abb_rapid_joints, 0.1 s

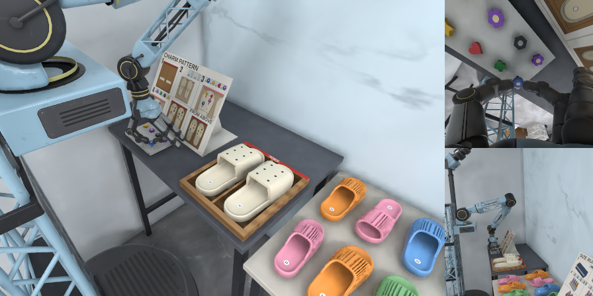R joints 6 72 41 139 70 -50 -1, 333 179 820, -3 -14 -99, 67 -74 9, 14, tips 0 -21 158, 30 111 168, 0 17 160, -30 113 167. Torso joints 670. Camera -1 -584 1399, 53 59 -61, 75 -67 1
MoveAbsJ [6.1,72.3,41.0,139.3,70.0,-50.4,-0.6], vmax, fine, tool0;
g_MoveTo 14.4;
Set_thumb [0.0,-21.0,157.7];
Set_index [30.3,111.4,167.7];
Set_middle [0.0,16.7,160.1];
Set_ring [-30.3,112.6,167.1];
Set_torso [670.4];

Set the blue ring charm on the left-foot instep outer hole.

MoveAbsJ [8.9,70.1,43.0,140.4,73.9,-50.2,0.6], vmax, fine, tool0;
g_MoveTo 0.0;
Set_thumb [0.0,-18.5,156.5];
Set_index [30.3,106.7,170.1];
Set_middle [0.0,12.2,158.2];
Set_ring [-30.3,111.2,167.6];
